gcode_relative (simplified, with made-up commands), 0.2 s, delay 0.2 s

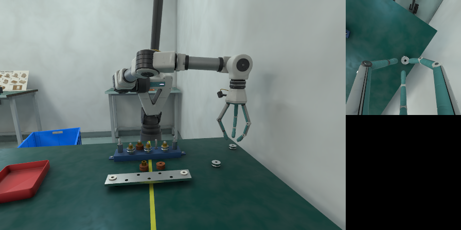R 706 160 55, -1 -1 -100, 25 97 -1, 38, tips 0 -25 199, 21 13 199, -22 13 199. Base. Camera 1295 -349 329, -90 37 -24, 38 93 0

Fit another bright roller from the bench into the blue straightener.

G91 G1 X0.0 Y0.0 Z0.0 A0.0 B0.0 C0.0 S37.6
